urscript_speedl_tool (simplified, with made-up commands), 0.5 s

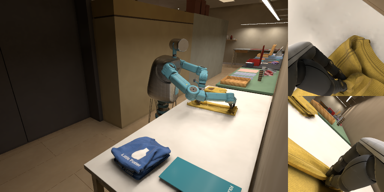R 752 584 1314, 28 91 30, 62 -41 67, 0, tips 15 39 125, 22 48 125, 5 47 126. L 496 569 1421, 25 91 33, 55 -41 73, 0, tips 15 -37 125, 22 -50 126, 3 -46 123. Base. Camera 1413, 0 34 94, 100 1 0

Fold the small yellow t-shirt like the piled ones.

right: speedl(in_tool([-0.002, -0.009, -0.002, 0.00, 0.00, 0.00]), a=5)
right: rq_move(254)
right: set_thumb([0.000, 0.000, 0.000])
right: set_index([0.000, 0.000, 0.000])
right: set_middle([0.000, 0.000, 0.000])
left: speedl(in_tool([0.000, -0.003, 0.002, 0.00, 0.00, 0.00]), a=5)
left: rq_move(254)
left: set_thumb([0.000, 0.000, 0.000])
left: set_index([0.000, 0.000, 0.000])
left: set_middle([0.000, 0.000, 0.000])
set_base([0.000, 0.000, 0.000])
